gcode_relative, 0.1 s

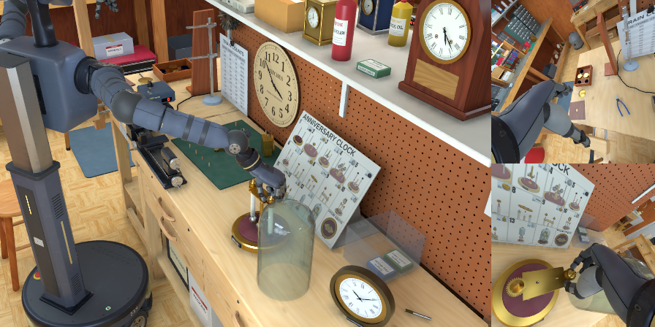R 34 -852 178, 0 0 -100, 38 -92 0, 16, tips 14 25 124, 16 68 125, 6 43 72, -10 40 64, -22 41 58. L 540 175 456, 0 0 -100, -100 0 0, 96, tips 15 12 123, 21 -106 124, 4 -106 125, -13 -107 122, -28 -104 102. Base. Camera -1114 -1381 1111, 74 40 -54, 48 -88 0

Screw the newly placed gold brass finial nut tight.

T1 G91 G1 X0.0 Y0.0 Z0.0 A-0.2 B0.3 C7.2 S15.6
T1 M100 (ring) 0.0 -0.1 1.3
T1 M100 (little) -0.1 -1.0 0.5
